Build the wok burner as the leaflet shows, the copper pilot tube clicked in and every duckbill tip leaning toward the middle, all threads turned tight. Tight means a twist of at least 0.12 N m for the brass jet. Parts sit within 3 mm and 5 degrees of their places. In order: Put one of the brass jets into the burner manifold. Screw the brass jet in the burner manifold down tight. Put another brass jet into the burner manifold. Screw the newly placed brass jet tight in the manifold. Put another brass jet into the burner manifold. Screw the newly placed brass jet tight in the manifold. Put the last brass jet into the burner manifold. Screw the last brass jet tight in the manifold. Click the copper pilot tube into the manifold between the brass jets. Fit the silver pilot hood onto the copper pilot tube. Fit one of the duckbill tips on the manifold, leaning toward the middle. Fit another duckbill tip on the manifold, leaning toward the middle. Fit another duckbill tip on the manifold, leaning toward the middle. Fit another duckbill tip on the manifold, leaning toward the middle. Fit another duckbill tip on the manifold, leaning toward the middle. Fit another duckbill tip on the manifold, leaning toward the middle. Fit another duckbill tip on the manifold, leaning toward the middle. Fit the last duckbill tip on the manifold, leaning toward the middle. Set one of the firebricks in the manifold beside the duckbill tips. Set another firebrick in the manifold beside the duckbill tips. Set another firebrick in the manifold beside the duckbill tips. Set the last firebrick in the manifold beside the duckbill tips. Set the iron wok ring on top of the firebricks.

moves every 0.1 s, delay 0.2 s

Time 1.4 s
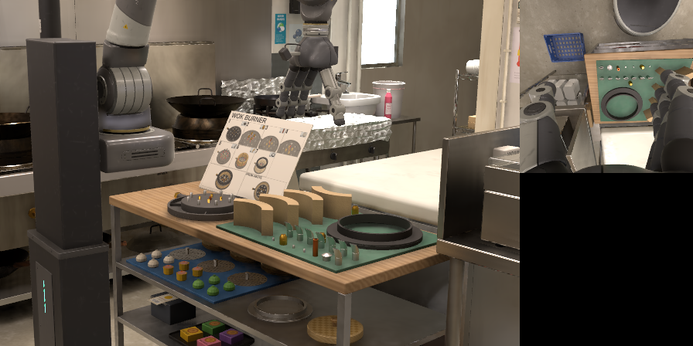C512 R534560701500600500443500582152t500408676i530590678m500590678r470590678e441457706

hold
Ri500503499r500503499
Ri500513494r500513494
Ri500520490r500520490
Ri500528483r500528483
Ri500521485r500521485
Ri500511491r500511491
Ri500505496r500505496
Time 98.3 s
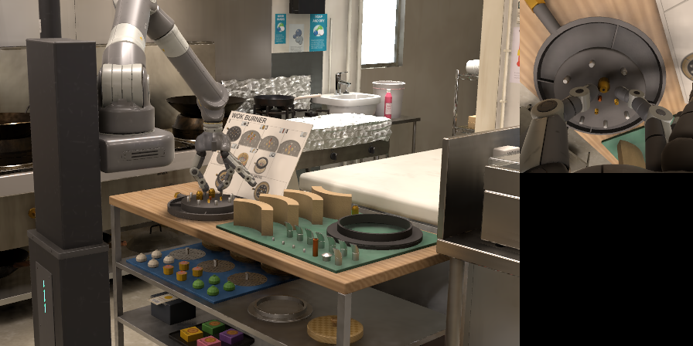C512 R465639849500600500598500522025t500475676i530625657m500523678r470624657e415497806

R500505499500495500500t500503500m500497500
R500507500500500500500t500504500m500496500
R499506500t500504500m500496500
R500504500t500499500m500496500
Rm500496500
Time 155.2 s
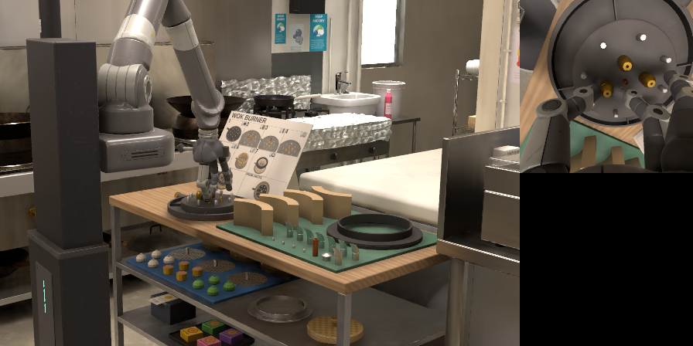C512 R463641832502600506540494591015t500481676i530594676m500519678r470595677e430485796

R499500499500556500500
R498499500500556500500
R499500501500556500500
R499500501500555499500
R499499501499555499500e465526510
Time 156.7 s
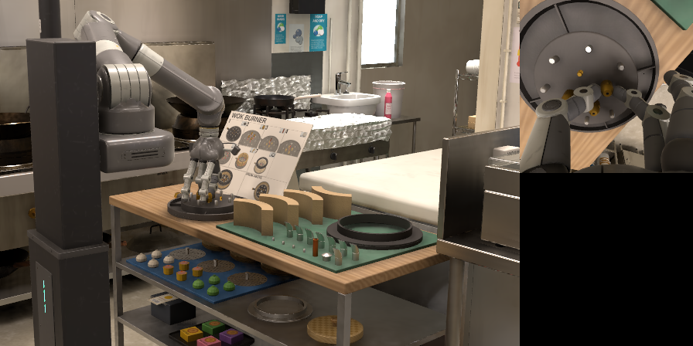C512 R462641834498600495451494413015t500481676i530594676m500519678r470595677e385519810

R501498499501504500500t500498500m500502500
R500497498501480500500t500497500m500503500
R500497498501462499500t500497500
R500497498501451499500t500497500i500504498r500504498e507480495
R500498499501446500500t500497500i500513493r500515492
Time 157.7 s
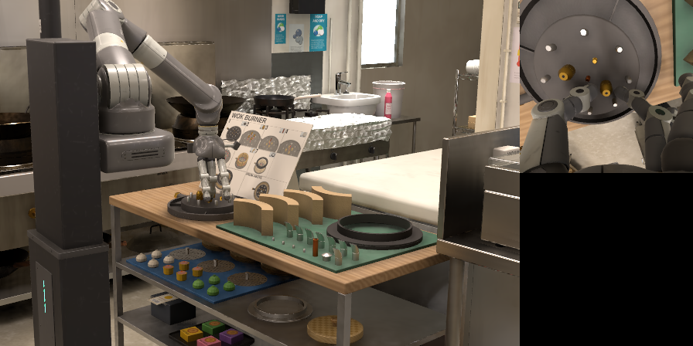C512 R463640833501600497539496408025t500475676i530614665m500523678r470614666e390509808

R500499499500444500500i500506495r500504496e522477492
R500499499500444500500r500504496
R500500500500444500500r500503497
R500500499500444500500e530481491
R500499499500444500500
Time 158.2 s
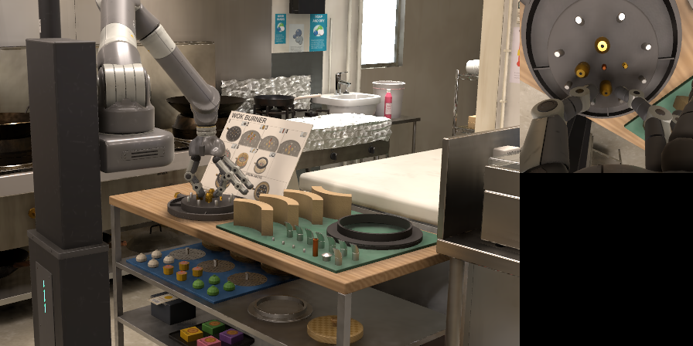C512 R463640833504600500600496492025t500475676i530624657m500523678r470621661e402496804

R500499499500444501500r500503497
R501500500500445501500r500503497
R501500500500445500500r500503497e530490490
R500499499500444500500r500506494
R500499499500444500500
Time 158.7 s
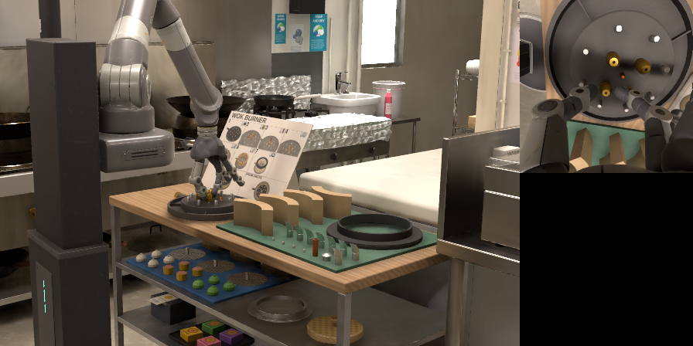C512 R463640833502600503554496584025t500475676i530624657m500523678r470618663e420487799

R501500500500444501500
R501500500500445501500e526497492
R501500500500445500500
R500500500500444500500
R500500500500444500500
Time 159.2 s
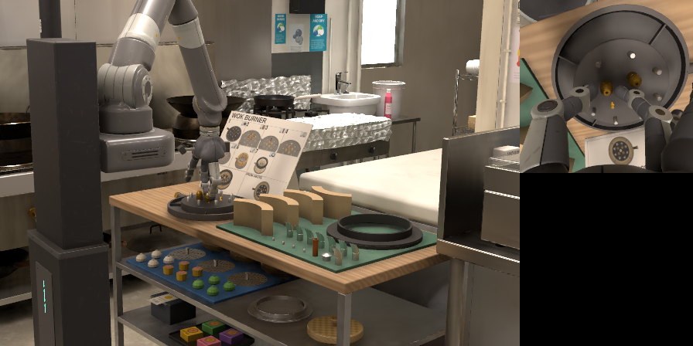C512 R463640833498600503451496587025t500475676i530624657m500523678r470619662e436483793

R501500500500445500500
R500500500500444500500e519502493
R500500500500444501500t500504500m500496500
R500500500500445501500t500505500m500494500
R501500500500446500500t500505500e514502495
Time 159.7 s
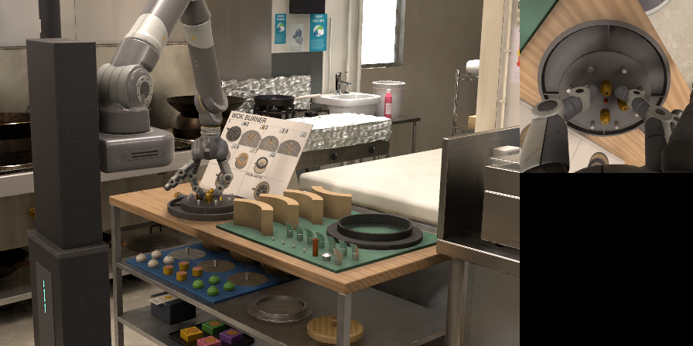C512 R463640833497600500400497497025t500475676i530624657m500523678r470619662e448484789

R500501500499455501500t500503499i500499501m500495498r500505496
R500503500498468502500t500505498i500495505m500491496r500502498
R501504500499483502500t500507497i500493506m500487495r500497502
Rt500508497i500493506m500487495r500493505
R500501500500500500500i500492506r500494505
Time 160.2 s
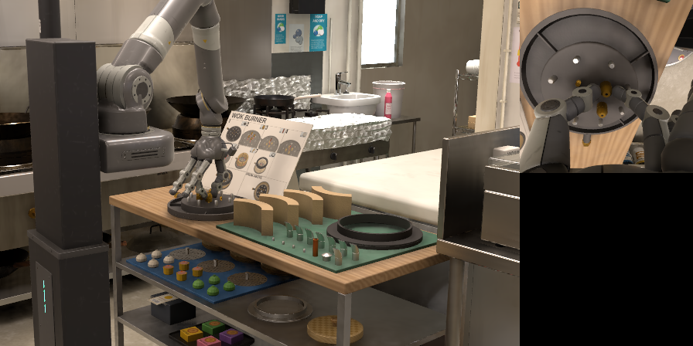C512 R463640833496600496434494425016t500480675i530622659m500519678r470619662e457486787

Ri500492506r500497502
R500502500500502500500i500492506r500499500
R500502499500512500500i500492505r500499501
R500502499500524500500i500493505r500495503
R500502500500539500500
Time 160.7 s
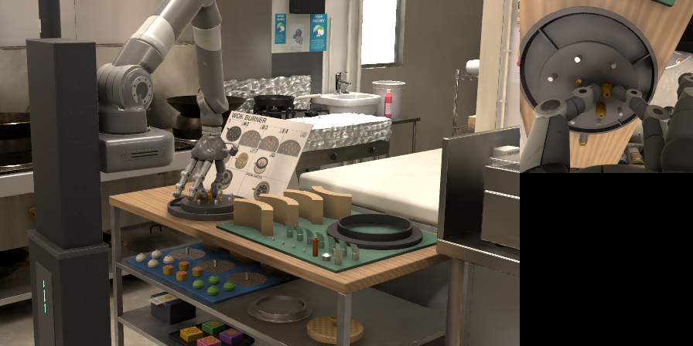C512 R463640833496600496434494425015t500480675i530610669m500519677r470609670e458486786

R500502499500552500500i500496502r500497502e485497506
R500502500500557500500i500502499r500497502
R500502500499558500500
R500501500500558500500i500499500r500499500
R500502500500558500500i500499500
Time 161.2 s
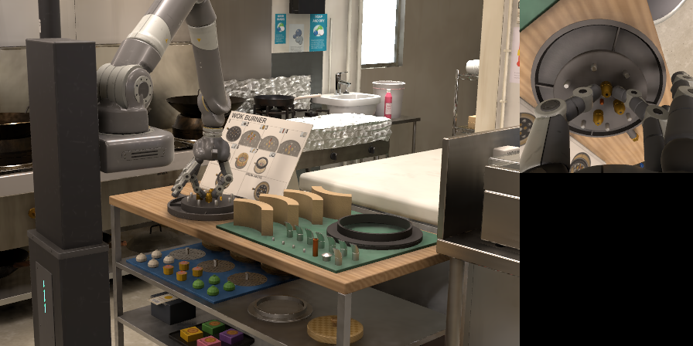C512 R463640833494600500400494499015t500480675i530606672m500519677r470604673e452485788

R500501500500558500500i500499501r500500499e476499509
R501501501500558500500i500496502r500497501
R501502501500558500500i500497502r500495503
R501501501500558499500i500502499r500494503
R501501501500558499500
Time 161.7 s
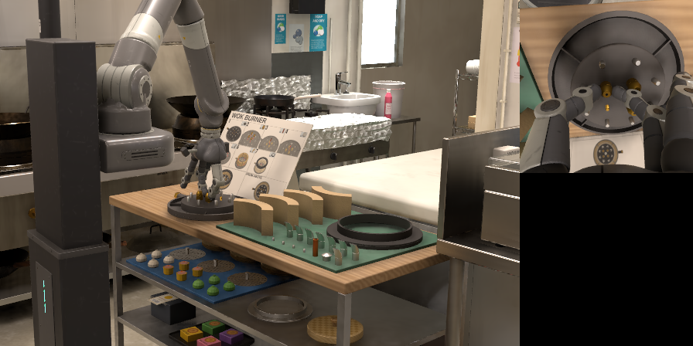C512 R462640833496600506453493588015t500480675i530603674m500518677r470601673e441483791

R501501501500558500500e464507513
R501501500500558500500r500498501
R501501500500558499500
R501501500500558499500
R501501500500558500500
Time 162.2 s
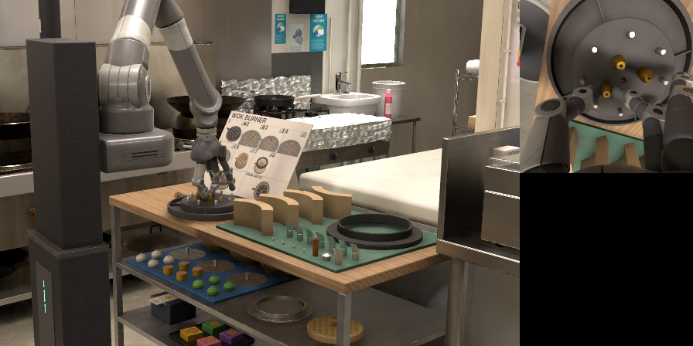C512 R462640833503600505555494583015t500480675i530606672m500518677r470596676e424486797

R502501500500558500500
R501501500500558500500e460525512
R501501500500558499500
R501501500499558499500
R501501499500558500500
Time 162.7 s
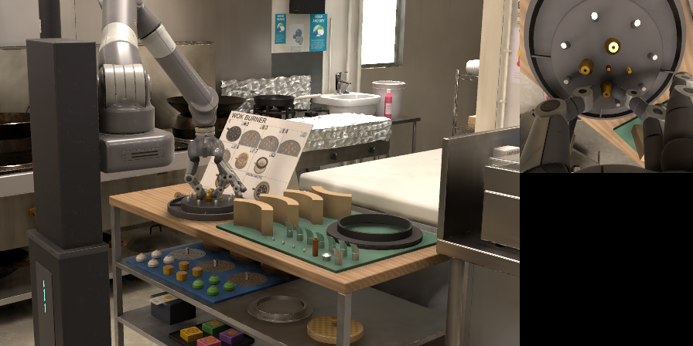C512 R463640833505600500599495490015t500480675i530606672m500518677r470595677e403495804

R501501499500557500500
R501501500500558500500e479528508
R500501500500558499500
R500501500500558499500
R500501500500558500500
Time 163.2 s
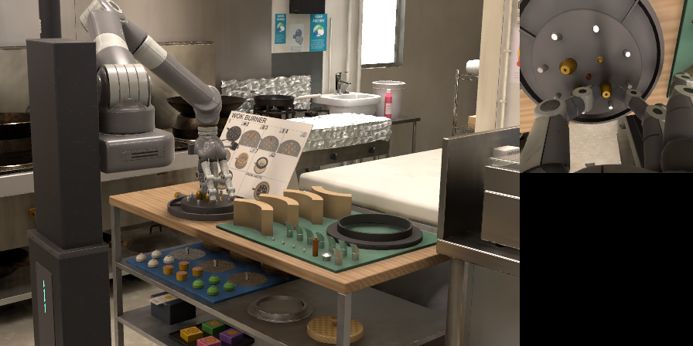C512 R463641833502600494538494408015t500479675i530606672m500518677r470595677e390509808

R500501500500558500500
R500501500500556500500t500506498m500491497e491524505
R500500500500546500500t500502499i500501500m500496499
R500501501500535500500t500499500m500501500
R500501501501520500500t500498500m500502500
